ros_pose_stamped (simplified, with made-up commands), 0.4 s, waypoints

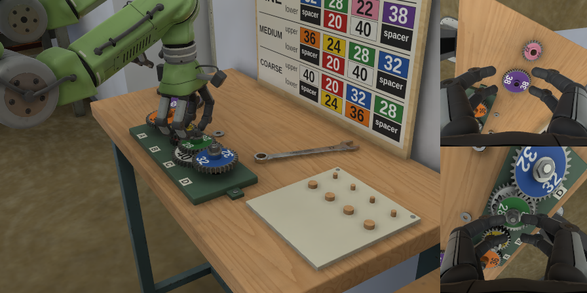R 407 -97 61, 0 0 -100, -85 -53 0, 21, tips 18 -19 131, 18 19 131, -18 18 130, -18 -18 130. L 479 240 105, 0 0 -100, 93 36 0, 55, tips 18 35 135, 18 -36 135, -18 -35 135, -18 35 135. Base. Camera 92 -864 466, 39 79 -47, 88 -47 -7
right_pose: {position: {x: 0.4072, y: -0.0966, z: 0.0610}, orientation: {x: -0.875, y: 0.484, z: 0.000, w: 0.001}}
right_gripper: {position: 0.0214}
right_thumb: {thumb_x: 0.0183, thumb_y: -0.0186, thumb_z: 0.1306}
right_index: {index_x: 0.0184, index_y: 0.0188, index_z: 0.1308}
right_middle: {middle_x: -0.0184, middle_y: 0.0183, middle_z: 0.1303}
right_ring: {ring_x: -0.0184, ring_y: -0.0179, ring_z: 0.1301}
left_pose: {position: {x: 0.4790, y: 0.2399, z: 0.1055}, orientation: {x: -0.564, y: -0.826, z: -0.001, w: 0.000}}
left_gripper: {position: 0.0549}
left_thumb: {thumb_x: 0.0182, thumb_y: 0.0354, thumb_z: 0.1354}
left_index: {index_x: 0.0184, index_y: -0.0356, index_z: 0.1350}
left_middle: {middle_x: -0.0184, middle_y: -0.0351, middle_z: 0.1350}
left_ring: {ring_x: -0.0184, ring_y: 0.0351, ring_z: 0.1349}
base: {forward: 0.0000, left: 0.0000, turn_left: 0.000}

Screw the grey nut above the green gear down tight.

right_pose: {position: {x: 0.3992, y: -0.1102, z: 0.0607}, orientation: {x: -0.999, y: 0.047, z: 0.002, w: 0.000}}
right_thumb: {thumb_x: 0.0183, thumb_y: -0.0185, thumb_z: 0.1306}
right_index: {index_x: 0.0184, index_y: 0.0193, index_z: 0.1305}
right_middle: {middle_x: -0.0184, middle_y: 0.0178, middle_z: 0.1303}
right_ring: {ring_x: -0.0184, ring_y: -0.0181, ring_z: 0.1302}
left_pose: {position: {x: 0.4789, y: 0.2399, z: 0.1055}, orientation: {x: -0.564, y: -0.826, z: -0.001, w: 0.000}}
left_gripper: {position: 0.0550}
left_thumb: {thumb_x: 0.0180, thumb_y: 0.0352, thumb_z: 0.1351}
left_index: {index_x: 0.0184, index_y: -0.0360, index_z: 0.1358}
left_middle: {middle_x: -0.0184, middle_y: -0.0354, middle_z: 0.1351}
left_ring: {ring_x: -0.0184, ring_y: 0.0349, ring_z: 0.1348}
